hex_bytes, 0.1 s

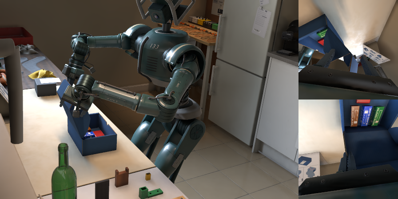R -339 633 1571, -27 91 -31, 63 -7 -78, 2. L -273 621 1364, -35 73 58, -90 -43 0, 80. Base. Camera 1602, 2 38 92, 100 -6 0

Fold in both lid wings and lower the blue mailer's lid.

800800800800800800FFF7F07F281B8088017F5737800800800
